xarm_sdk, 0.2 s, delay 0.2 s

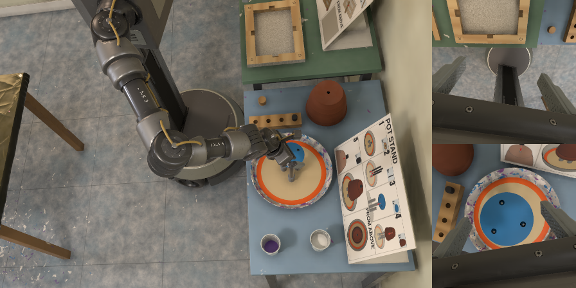R 577 -355 200, 37 31 -88, 64 -77 0, 106. L 361 139 414, 0 0 -100, 0 -100 0, 110. Camera 660 -912 1549, -23 37 -90, 97 21 -16
right.set_servo_cartesian([577.0, -355.1, 200.2, -179.9, -28.6, 39.6])
right.set_gripper_position(820)
left.set_servo_cartesian([361.4, 139.3, 414.1, -180.0, 0.0, 0.0])
left.set_gripper_position(850)

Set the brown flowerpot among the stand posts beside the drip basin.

right.set_servo_cartesian([589.1, -319.7, 220.9, -180.0, -29.3, 35.5])
left.set_servo_cartesian([361.3, 139.4, 414.2, -180.0, 0.0, 0.1])
